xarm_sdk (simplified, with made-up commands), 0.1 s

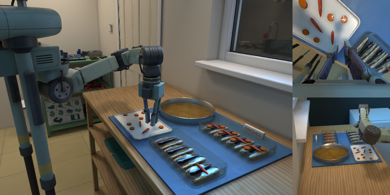R 463 -318 83, 0 -1 -100, 34 -94 1, 17. Base. Camera -75 -880 451, 63 70 -34, 74 -67 0
arm.set_servo_cartesian([463.1, -318.1, 82.7, 179.5, 0.2, 19.9])
arm.set_gripper_position(120)
base.move(0.0, 0.0, 0.0)

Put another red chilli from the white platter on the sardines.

arm.set_servo_cartesian([468.3, -286.9, 73.4, 179.9, -0.2, 14.1])
base.move(-0.2, 0.1, 0.0)
